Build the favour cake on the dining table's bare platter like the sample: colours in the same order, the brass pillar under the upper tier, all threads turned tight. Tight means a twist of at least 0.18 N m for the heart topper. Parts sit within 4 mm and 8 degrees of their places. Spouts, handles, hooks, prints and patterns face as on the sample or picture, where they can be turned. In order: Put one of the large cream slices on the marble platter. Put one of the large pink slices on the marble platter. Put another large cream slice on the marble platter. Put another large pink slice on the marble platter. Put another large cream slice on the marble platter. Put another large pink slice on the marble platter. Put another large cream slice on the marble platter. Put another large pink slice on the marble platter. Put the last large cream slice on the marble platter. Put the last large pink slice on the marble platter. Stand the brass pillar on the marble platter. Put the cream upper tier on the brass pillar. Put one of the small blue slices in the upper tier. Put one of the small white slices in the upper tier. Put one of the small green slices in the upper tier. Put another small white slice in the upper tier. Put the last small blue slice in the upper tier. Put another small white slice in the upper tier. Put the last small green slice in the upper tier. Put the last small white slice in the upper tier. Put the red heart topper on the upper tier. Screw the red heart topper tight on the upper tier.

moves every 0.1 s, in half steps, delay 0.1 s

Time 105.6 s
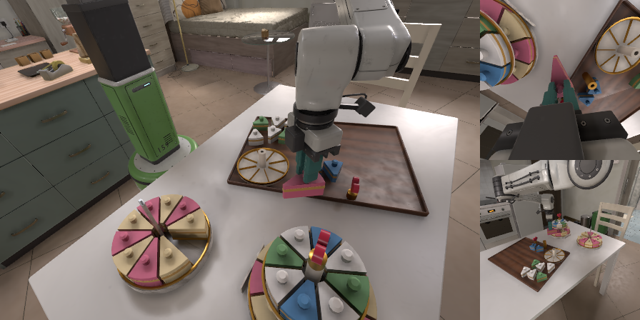C541 R518584331500600500472500596016e542500405

R393490466499534502500e482494433
R393490466499534502500
R394492464500534500500
R393492466500532500500
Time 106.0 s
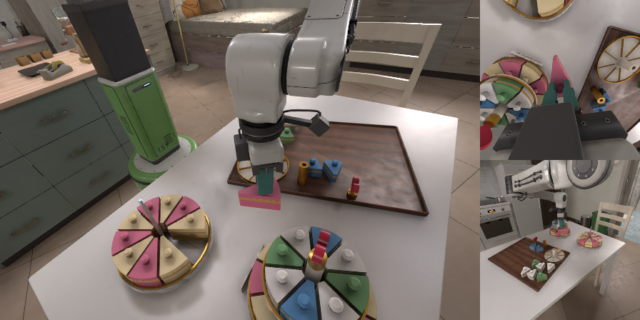C541 R499583324500600500494500600016e539500394

R393492466500532500500
R393494466500534500500e455502420
R394502464499534502500e447500417
R398510466499532502500e444508425
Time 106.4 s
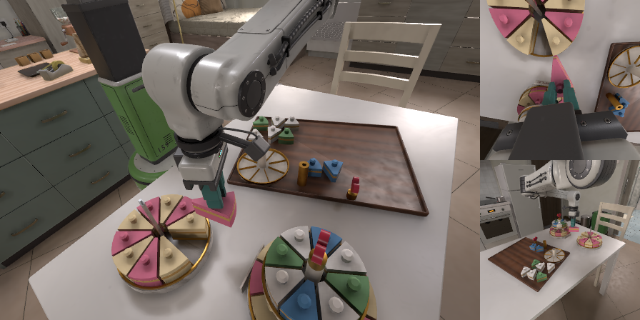C541 R476581317500600500519500598016e531501378

R416526471500526500500
R437540480500520500500
R464540489499512502500
R486528496
